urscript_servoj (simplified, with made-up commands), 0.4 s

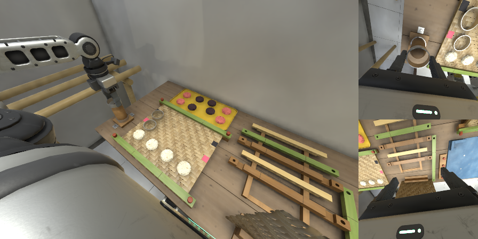R joints -24 133 42 104 -50 90 -141, 383 -265 1097, 0 0 -100, 0 -100 0, 110. L joints 63 101 -68 110 93 -84 3, 304 491 891, 0 0 -100, -10 -99 0, 58. Torso joints 352. Base. Head 31 49. Camera 107 41 1223, 57 34 -75, 52 -85 0
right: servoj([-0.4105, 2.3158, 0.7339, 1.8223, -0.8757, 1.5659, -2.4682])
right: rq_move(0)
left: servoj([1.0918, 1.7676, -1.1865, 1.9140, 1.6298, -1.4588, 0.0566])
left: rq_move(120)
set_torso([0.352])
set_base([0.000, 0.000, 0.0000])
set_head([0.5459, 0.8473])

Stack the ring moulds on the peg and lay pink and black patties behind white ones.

left: servoj([1.0359, 1.7473, -1.2549, 1.9048, 1.5899, -1.3411, 0.0659])
left: rq_move(134)
set_head([0.5444, 0.8458])
